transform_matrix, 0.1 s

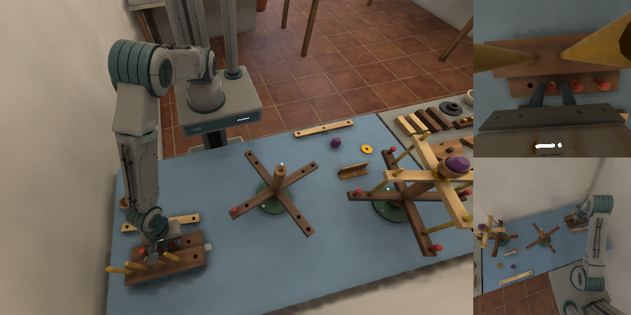R 576 -229 51, 15 0 -99, 0 -100 0, 31. Base. Camera 767 -11 799, -53 9 -84, 24 97 -5
matrix: 0.989 0.004 0.145 0.576 0.004 -1.000 -0.002 -0.229 0.145 0.003 -0.989 0.051; gripper: 0.031
base: 0.000 0.000 0.000

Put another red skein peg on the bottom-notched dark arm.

matrix: 0.989 -0.005 0.145 0.576 -0.004 -1.000 -0.003 -0.228 0.145 0.003 -0.989 0.051; gripper: 0.000
